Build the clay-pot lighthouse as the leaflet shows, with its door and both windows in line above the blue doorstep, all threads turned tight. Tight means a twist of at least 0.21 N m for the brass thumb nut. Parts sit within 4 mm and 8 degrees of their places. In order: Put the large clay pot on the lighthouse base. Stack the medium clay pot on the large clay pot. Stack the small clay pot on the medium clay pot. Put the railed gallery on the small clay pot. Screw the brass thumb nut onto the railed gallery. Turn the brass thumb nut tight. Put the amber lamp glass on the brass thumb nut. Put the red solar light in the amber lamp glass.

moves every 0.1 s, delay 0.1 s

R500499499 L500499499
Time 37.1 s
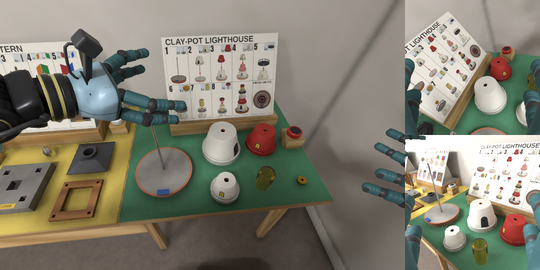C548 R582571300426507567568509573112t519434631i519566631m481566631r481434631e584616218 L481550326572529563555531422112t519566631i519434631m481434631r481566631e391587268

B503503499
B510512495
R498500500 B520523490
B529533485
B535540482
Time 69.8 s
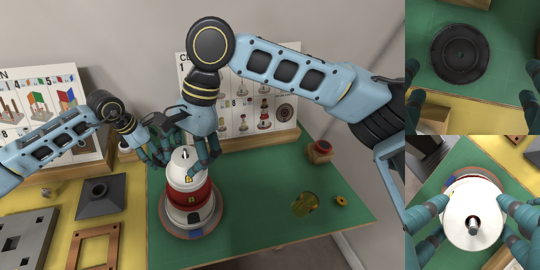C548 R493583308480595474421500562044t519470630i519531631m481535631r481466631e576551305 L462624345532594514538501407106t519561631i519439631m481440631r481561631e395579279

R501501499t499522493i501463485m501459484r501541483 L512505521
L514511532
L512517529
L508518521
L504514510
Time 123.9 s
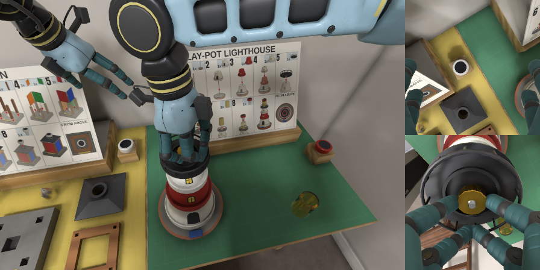C548 R497573306517598492542500591032t518474630i519522630m481505630r481495630e561511291 L442564350514591540594500466112t518564631i519436631m481436631r481564631e389549277

Rt500488500i500509500r500533476
Rt501500500i500507500
Rt501505501i500503501
Rt501509502
Rt500505501
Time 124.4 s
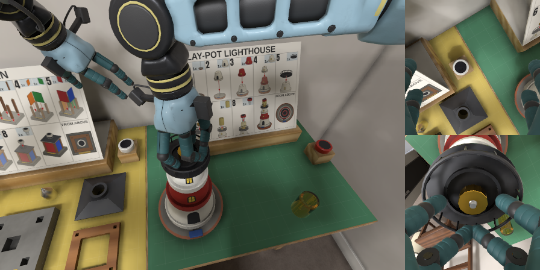C548 R497573306517598492542500591045t519469631i519531631m481505630r481495630e561511291 L442564350514591540594500466112t518564631i519436631m481436631r481564631e389549278

R501499499t500501500i500499500
hold
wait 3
R501489499t500495500i500504500m500499496r500499497
R502479499t500494500i500506500m500533501r500467501e501493494
R507471499500499501500r500467501e507490491
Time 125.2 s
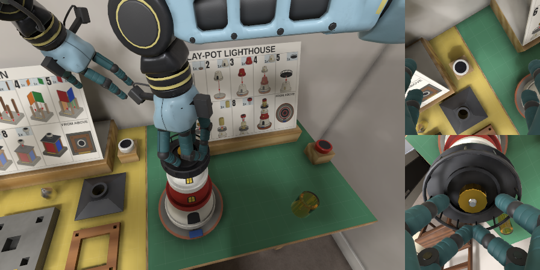C548 R497570306517598492542500591049t519467631i519532631m481509629r481491629e561510290 L442564350514591540594500466112t518564631i519436631m481436631r481564631e389549277

R516469499500498502500t500497500
R534474499500495505500r500487500
R552482499500493507500m500505500
R568492500500491509500m500501500
R576500499499490510500e581520481
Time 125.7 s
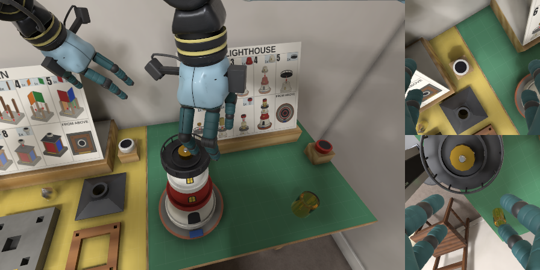C548 R511561306509599493536503593055t519464631i519536631m481537631r481463631e579509286 L442564350515591540594500466112t518564631i519436631m481436631r481564631e389549278

R577511499500489511500e582530476
R574521499500488511500m500499500r500501500e578539471
R570533499501487512500e573548467
R567542499501487512500
R563549499501487512500
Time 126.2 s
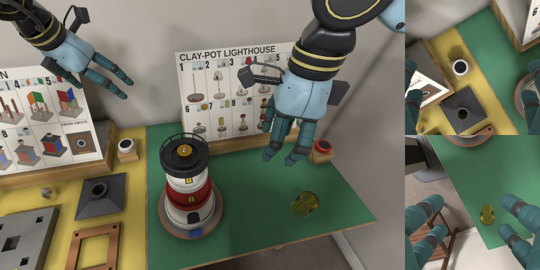C548 R541570307493600495518507598056t519464631i519536631m481536631r481464631e611525273 L442564350515591540594500466112t518564631i519436631m481436631r481564631e388549278

R559555498502487512500
R555559499503487512500
R552562498503487512500
R549564498503488512500
R546565498504489511500
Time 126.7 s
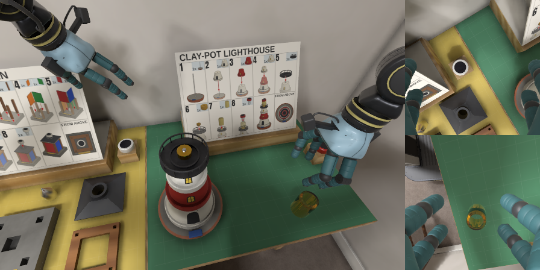C548 R563594307475597495499505600056t519464631i519536631m481536631r481464631e627549253 L442564350514591540594500466112t518564631i519436631m481436631r481564631e388549278

R541564498504490509500
R534561499504492507500
R524551499503495504500
R514539499502497502500
R507524498
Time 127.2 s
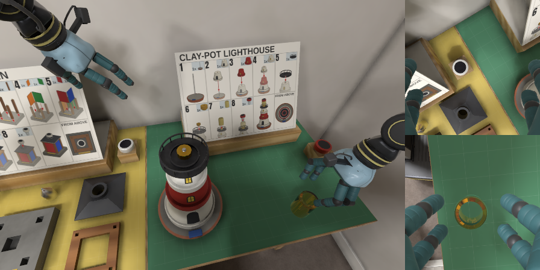C548 R575617307465593496488500599056t519464631i519536631m481536631r481464631e628558241 L442564351514591540594500466112t518564631i519436631m481436631r481564631e388549278

hold
hold
hold
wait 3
R499499500
R498499500
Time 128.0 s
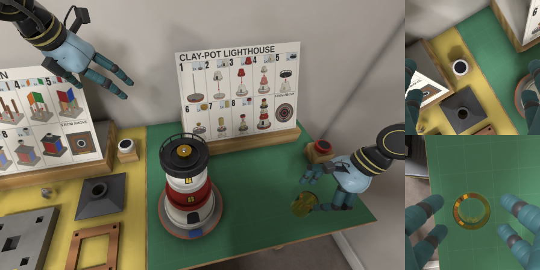C548 R576620307465594496487500599056t519464631i519536631m481536631r481464631e628558241 L442564351514591540594500466112t518564631i519436631m481436631r481564631e388549278

hold
hold
hold
R500509498
R500519498
R500527497
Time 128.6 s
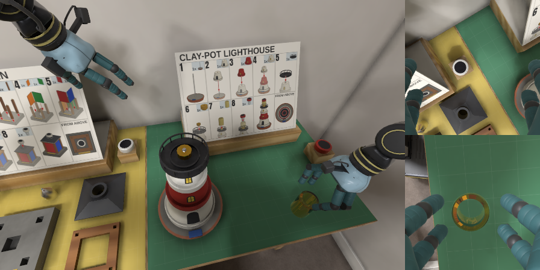C548 R576621307465594496487500599056t519464631i519536631m481536631r481464631e629558242 L442564351514591540594500466112t518564631i519436631m481436631r481564631e388549278

R500528497
R500524498
R500518498
R500511499
hold
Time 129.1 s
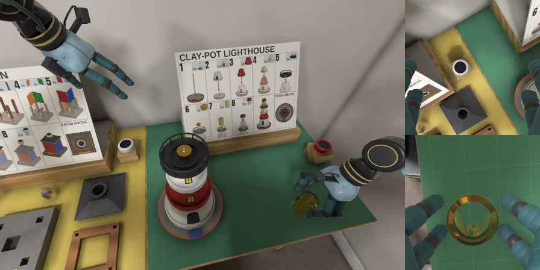C548 R576632307465594496487500599056t519464631i519536631m481536631r481464631e628558244 L442564350514591540594500466112t518564631i519436631m481436631r481564631e388549278

hold
hold
hold
R499499499500501500500t500512500i500488500m500488500r500512500
hold
R499499499500502500500t500512500i500488500m500488500r500512500
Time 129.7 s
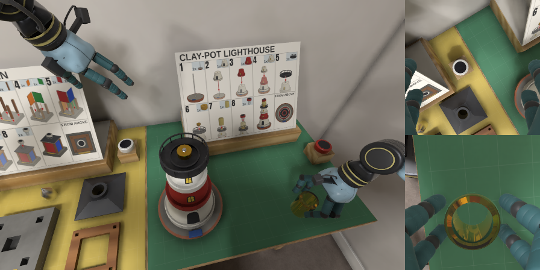C548 R576632307465594496488500599041t519472631i519529631m481529631r481471631e628558244 L442564351514591540594500466112t518564631i519436631m481436631r481564631e388549278

R500499499500502500500t500503499i500496499m500495499r500505499
R500499499500502500500t500511496i500482494m500481494r500518494
R500498499t500521492i500468486m500467486r500532486
R500490499t500525490i500462482m500461481r500538481
R499478499
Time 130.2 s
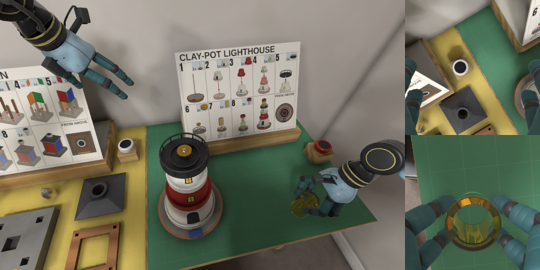C548 R576632307465594497490500600033t519476630i519525630m481526631r481475631e628558243 L442564350514591540594500466112t518564631i519436631m481436631r481564631e388549278

R495461499500501500500r500536482
R490447499
R482436500500503500500t499523491
R475431500500504500500
R469429500500505500500
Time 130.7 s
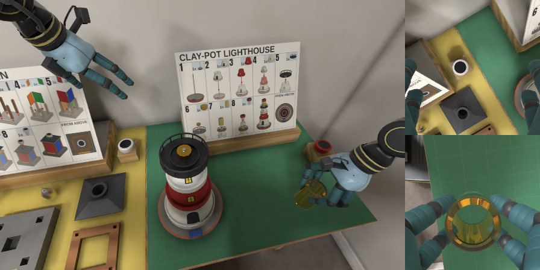C548 R571611307465594498493499600032t519476630i519525630m481525631r481475630e628557241 L442564351514591540594500466112t518564631i519436631m481436631r481564631e388549278

R466429499499505500500
R464429499499506500500
R463429499499506500500
R460431499500507501500
R457432499500507501500e486464537
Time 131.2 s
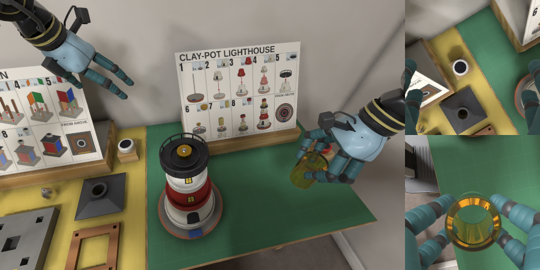C548 R557581307466594501502500600032t519476630i519525630m481525631r481475630e627549253 L442564350514591540594500466112t518564631i519436631m481436631r481564631e388549278

R453436499500508501500
R448439499500508500500
R442446499500508501500
R436453499500508501500e463453538
R430465499500508501500e457455536
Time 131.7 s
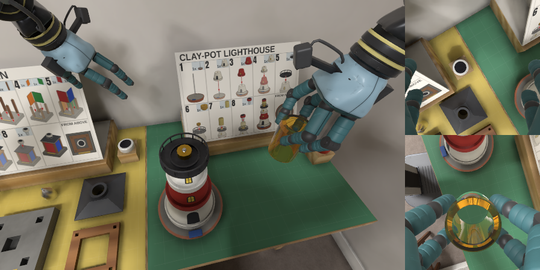C548 R535557308466594505513500599032t519476630i519525630m481525631r481475630e617531269 L442564350514591540594500466112t518564631i519436631m481436631r481564631e388549278

R426476499500508501500e451457535
R422487499500507501500e446462533
R422494500501507501500e443467530
R428500500501506501500e445475525
R438505499501505502500e451482520
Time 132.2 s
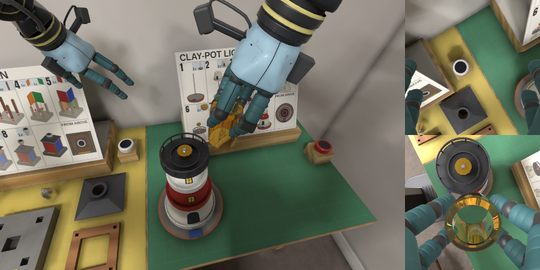C548 R505551308468594508524500597032t519476630i519525630m481525631r481475630e595515282 L442564350514591540594500467112t518564631i519436631m481436631r481564631e389549278

R456513498501504502500e466491514
R473520498e481498510
R488524499e492503507
R496525499500501501500
R500518499
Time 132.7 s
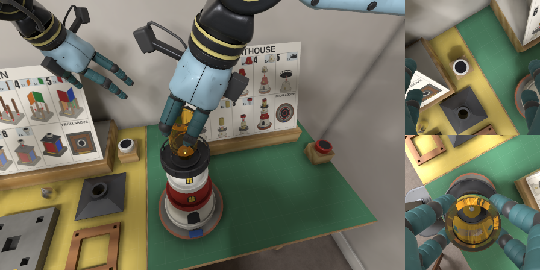C548 R493559308467594510527500596032t519476630i519525630m481525631r481475630e586513287 L442564350514591540594500466112t518564631i519436631m481436631r481564631e389549278

hold
hold
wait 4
R502500499
hold
hold
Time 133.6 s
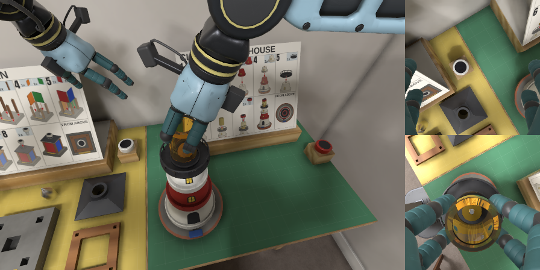C548 R493562308467594510528500596032t519476630i519525630m481525631r481475630e586514287 L442564350514591540594500466112t518564631i519436631m481436631r481564631e389549278

R501499499
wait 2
R501500498
R500500498500500498500
R500501498500500497500
R500501498500500497500
R500503498
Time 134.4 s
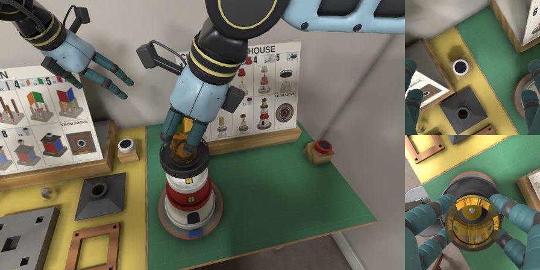C548 R493562308469595509527499596032t519476630i519525630m481525631r481475630e585513287 L442564350514591540594500466112t518564631i519436631m481436631r481564631e389549278

R501504498501500498500
R501506498
R501506498
R500504499500500500500
R501502499
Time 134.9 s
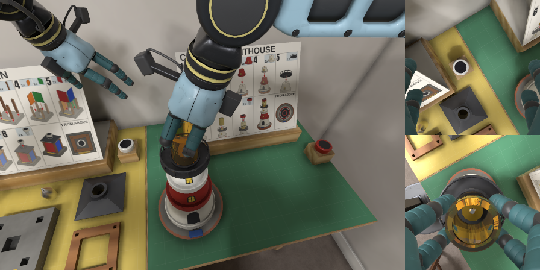C548 R493564308471595510527498596032t519476630i519525630m481525631r481475630e584513288 L442564350514591540594500466112t518564631i519436631m481436631r481564631e389549278

hold
hold
hold
R501500499500501500500t500512497i500481494m500479493r500520494
Rt500501500i500500501m500499500r500499500
R500499499500502500500t500498500i500502500m500502500r500498500
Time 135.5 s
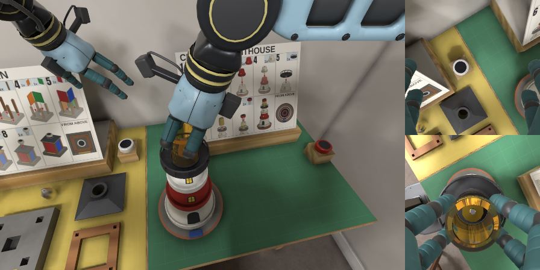C548 R493565308471595510528498596033t519476630i519525630m481526631r481475631e584514288 L442564350514591540594500466112t518564631i519436631m481436631r481564631e389549278

R500498499t500496500i500504500m500504500r500496500
R501489499t500491500i500508500m500508500r500492500
R503478499t499490501i500510500m500509500r500491500
R507466499t499493501i500507500m500506500r500493500
R513460500499502500500i500503500r500497500e505491489
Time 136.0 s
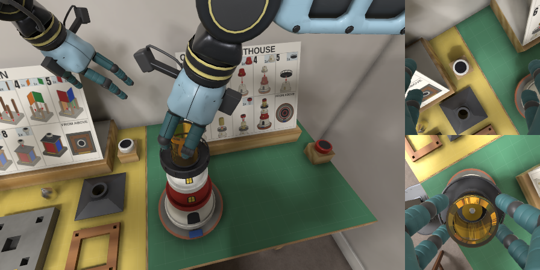C548 R493560308471595510529498596052t519466631i519534631m481534631r481466631e584512287 L442564350514591540594500466112t518564631i519436631m481436631r481564631e389549277

R528463507499506499500
R545471515498510499500
R561482523497514498500
R571490528496517498500e539513484
R576497530496520497500e538515482
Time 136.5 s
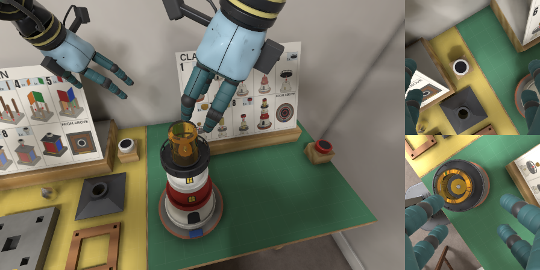C548 R509548313473596511540501591055t518464631i519535631m481536631r481465631e595513281 L442564350515590540594500466112t518564631i519436631m481436631r481564631e389549278

R577502531496521497500e535517482
R577509531496523496500e532519483
R576515531496524496500
R574524530497525496500
R572531529497526496500
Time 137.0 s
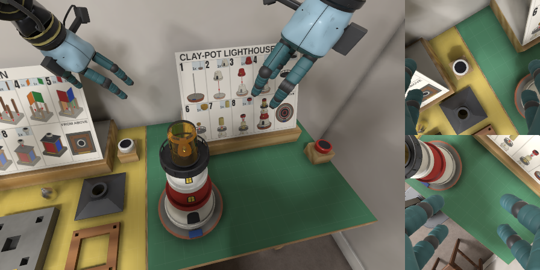C548 R540550327479597513567504575055t518464631i519535631m481536631r481465631e609522273 L442564350514591540594500466112t518564631i519436631m481436631r481564631e388549278

R569539527498526496500
R566544526498526497500e519523488
R563549525499526497500
R560553524499526497500
R558556523499526497500
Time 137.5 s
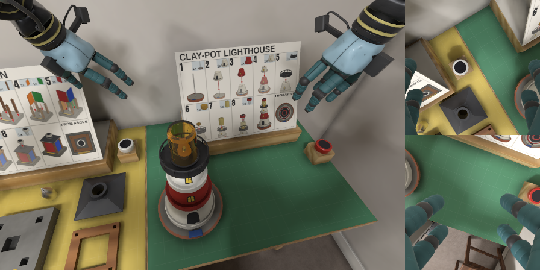C548 R567567338487598515589504545055t518464631i519535631m481536631r481465631e617532268 L442564350514591540594500466112t518564631i519436631m481436631r481564631e388549278

R556559523500526497500
R554561522500525497500
R553563521501524497500e505517500
R551564520501522497500e503516502
R549564519502521498500
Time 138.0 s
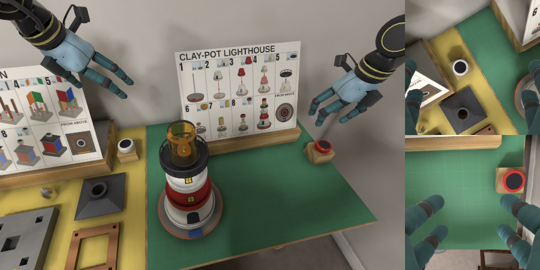C548 R590592348496599516599502511055t518464631i519535631m481536631r481465631e620540268 L442564350514591540594500466112t518564631i519436631m481436631r481564631e388549278

R544563516502519498500
R538561514502517498500
R527552510502512498500
R517540506
R508524502502503499500
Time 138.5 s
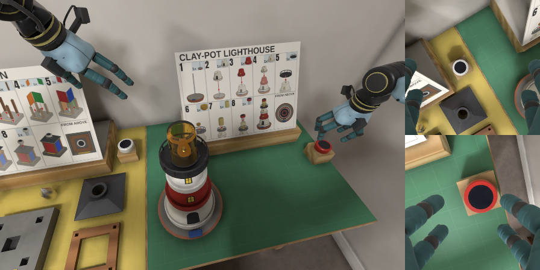C548 R606616355502598517599501488055t518464631i519535631m481536631r481465631e619547271 L442564350514591540594500466112t518564631i519436631m481436631r481564631e388549277

hold
R501504499
hold
hold
hold
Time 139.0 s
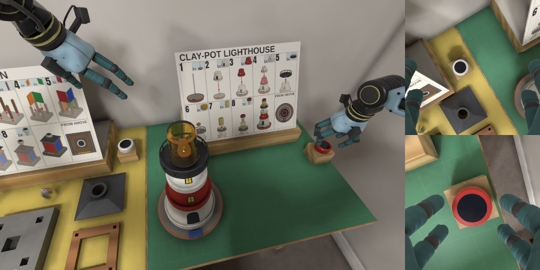C548 R608621355502598519599500486055t518464631i519535631m481536631r481465631e619548271 L442564350514591540594500466112t518564631i519436631m481436631r481564631e388549277

hold
R499499499
R498499499
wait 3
R499506499t500501500i500498500m500498500r500502500
R499512499i500499500m500499500r500500501
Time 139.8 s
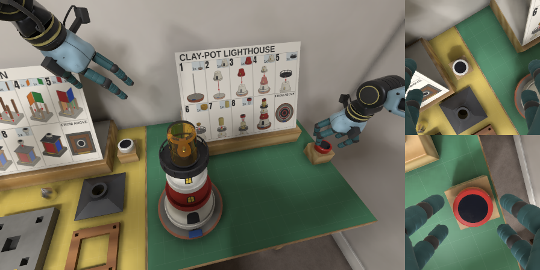C548 R608621355502598519599500486055t518464631i519535631m481536631r481465631e619548272 L442564350514591540594500466112t518564631i519436631m481436631r481564631e388549277

R500517499
R500518499
R500516499
R500513498r500500499
hold
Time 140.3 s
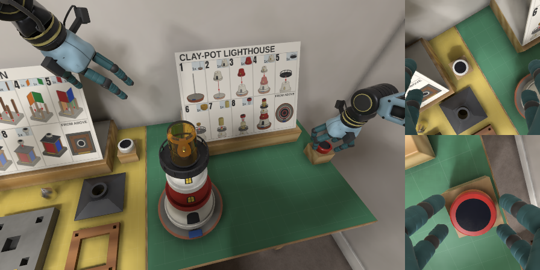C548 R608628355503598519599500486054t518465631i519535631m481535631r481465632e619550273 L442564350514591540594500466112t518564631i519436631m481436631r481564631e388549277

hold
R500501499
hold
hold
R499499499
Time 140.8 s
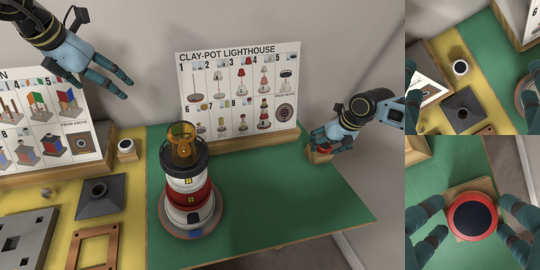C548 R608629355502598519599500486054t518465631i519535631m481535631r481465631e619550273 L442564350514591540594500466112t518564631i519436631m481436631r481564631e388549277

Rt500512500i500488500m500488500r500512500
R499499499500499500500
Rt500512500i500488500m500488500r500512500
R500499499500498500500t500504499i500493499m500493499r500506499
Rt500514495i500478492m500478492r500520493
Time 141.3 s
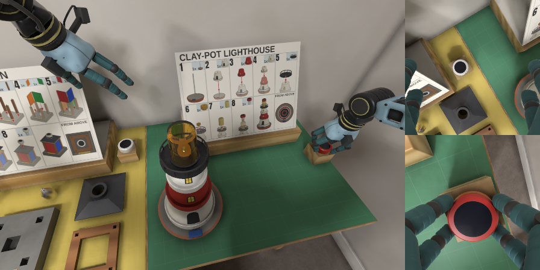C548 R608629355502598519599500487038t518474632i519527632m481528632r481473631e619550273 L442564350514591540594500466112t518564631i519436631m481436631r481564631e388549278

R500500499500498500500t500523490i500464483m500464483r500534485
R500494499t500525489i500462481m500462481r500536482
R499483499t500524490
R499470499t500521492i500467485m500467485r500532486
R499459499500501500500t500515495i500474490m500474490r500524491
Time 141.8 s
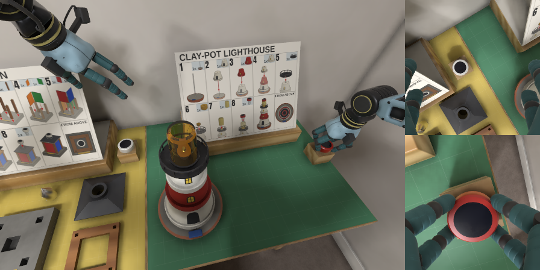C548 R608625355502598519599500489033t519476630i519525631m481525631r481475630e619549272 L442564350514591540594500466112t518564631i519436631m481436631r481564631e388549277

R494450497500500500500t499516495i500472489m500472489r500526490
R485442493500499500500t499519493i500468486m500468486r500530487
R473438488500497500500t499522491i500465483m500465483r500534484e502483491
R461436483499495500500t499523491i500463482m500463482r500535483e500481494
R452437479499493500500e498481497
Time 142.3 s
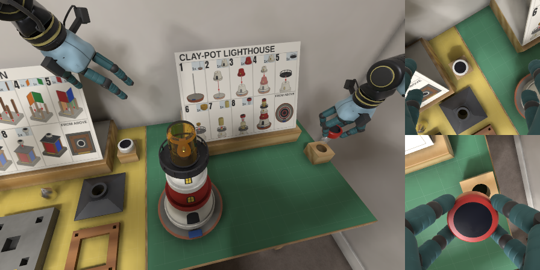C548 R600602352501598520600500491033t519476630i519525631m481525631r481475630e621544268 L442564350514591540594500466112t518564631i519436631m481436631r481564631e388549277

R447438477499492500500e496481500
R445440476499492500500e493480504
R443441475499491500500e490477507
R442443474499491500500e487475509
R441444473499490500500e484473511
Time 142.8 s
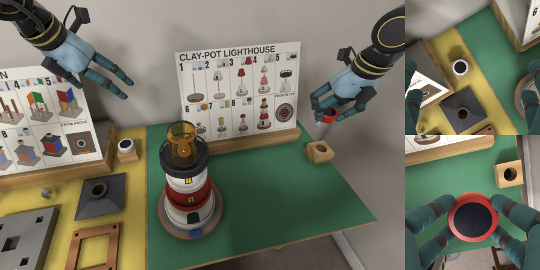C548 R578577343500598520600500503033t519476630i519525631m481525631r481475630e619535268 L442564350514591540594500466112t518564631i519436631m481436631r481564631e388549278

R439446473499490500500e481471513
R437449472499489500500e477469515
R435452472499489500500e473468516
R433456470499489501500e470468516
R431459470499490501500e466468516
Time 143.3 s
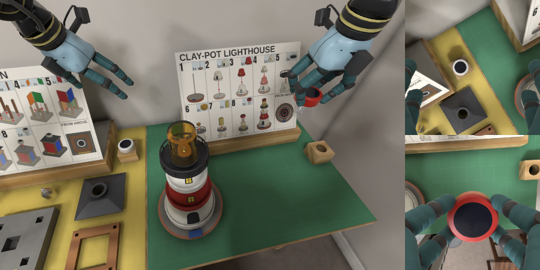C548 R552557332497598519598499518033t519476630i519525631m481525631r481475630e609523274 L442564350514591540594500466112t518564631i519436631m481436631r481564631e388549278

R429463469499490501500e462468515
R427468468499490501500e457469515
R425473467500490501500e454471514
R424478467500491501500e450474513
R424482466500491501500e446476511
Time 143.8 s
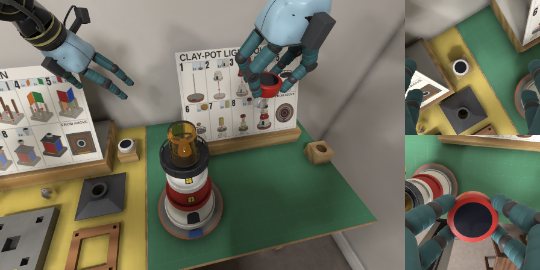C548 R522543320495598519595499531033t519476630i519525631m481525631r481475630e592510279 L442564350514591540594500466112t518564631i519436631m481436631r481564631e388549278

R428485468499492501500e447479508
R436487471499493501500
R447491476499495501500
R458494480500496501500
R471500486
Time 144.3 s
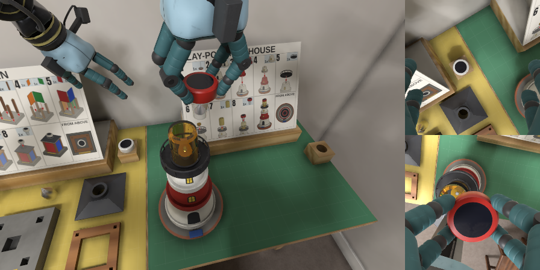C548 R497538309494598517592499540033t519476630i519525631m481525631r481475630e573503282 L442564350514591540594500466112t518564631i519436631m481436631r481564631e389549278

R484508491
R493511495t499520493i501466484m501466484r501532485
Rt499514496i501474490m501474490r501525491
Ri501474490m501474490r501525491
Ri501473490m501474490r501525491
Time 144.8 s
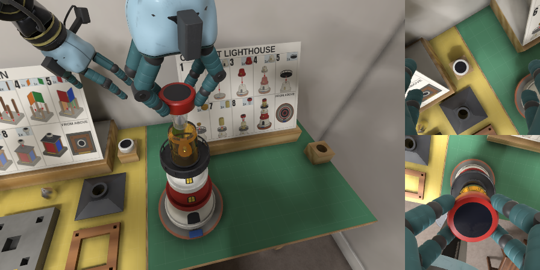C548 R492541307493598517591500541034t519475630i519525631m481526631r481475630e570503282 L442564350514591540594500466112t518564631i519436631m481436631r481564631e389549278

Ri501474490m501474490r501525491
Ri501474490m501474490r501525491
Ri501474490m501474490r501525491
Ri501474490m501474490r501525491
R502500499i501474490m501474490r501525491
R503500499i501474490m501474490r501525491
Ri501474490m501474490r501525491
Ri501474490m501474490r501525491
Ri501474490m501474490r501525491
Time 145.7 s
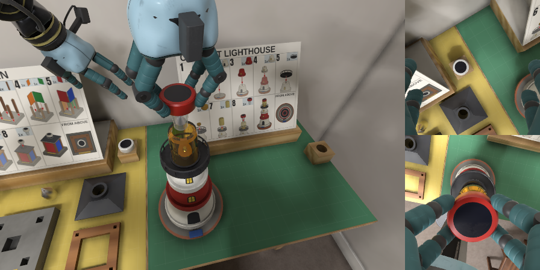C548 R493541307493598517591500541034t519475630i519525631m481526631r481475630e570503282 L442564350514591540594500466112t518564631i519436631m481436631r481564631e389549278

Ri501474490m501474490r501525491
Ri501473490m501474490r501525491
Ri501473490m501474490r501525491
R501500499498500500500i501474490m501474490r501525491
R501501500497500499500i501474490m501474490r501525491
R501506500497500499500i502474490m502474490r502525491
R501513500497500499500i502473490m502474490r502525491
R501522499i502473490m502474490r502525491
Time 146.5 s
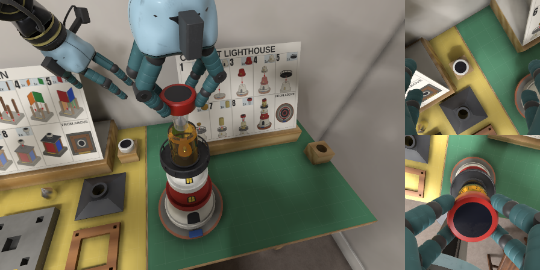C548 R493543308493599515591500541034t519475630i519525631m481525631r481475630e570504284 L442564350514591540594500466112t518564631i519436631m481436631r481564631e389549278

R502527499i502473490m502474490r502525491e503506505
R502527499i502473490m502474490r502525491e503505504
R502523499t499516495i502472488m502472488r502527489
R501517499t499519494i502468486m502468486r502531487
R501513498t499518495i502470487m502470487r502529488
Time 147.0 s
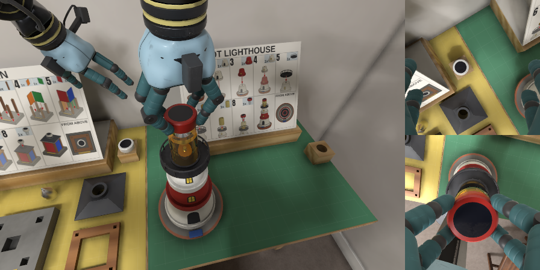C548 R493553308494599513591500541034t519475630i519525631m481525631r481475630e571506285 L442564350514591540594500466112t518564631i519436631m481436631r481564631e389549278

Rt499515496i502474490m502474490r502525491
Ri502474490m502474490r502525491
R501501499i502474490m502474490r502525491
Ri502474490m502474490r502525490
Ri502474490m502474490r502526490
